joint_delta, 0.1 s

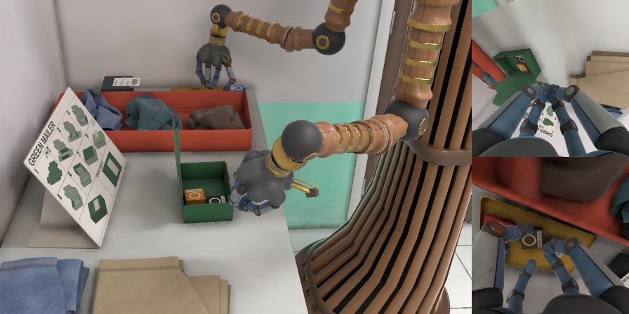R joints 16 8 20 89 4 -88 -13, 557 -518 67, 17 1 -99, 91 -39 15, 43, tips 0 -60 179, 0 -8 168, -8 3 170, -60 0 179. L joints 14 -2 25 111 36 -105 -84, 517 397 198, 36 -42 -83, -45 70 -55, 0, tips 0 7 179, 11 -1 181, 3 -12 181, -7 -4 179. Torso joints 589. Base. Camera 628 1433 976, -8 -84 -53, -100 8 2

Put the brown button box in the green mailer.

R501499505486509517521485t500500500i490508493m508488491r500499500 Lt500473481i458501467m497541468r537504472 B500500500
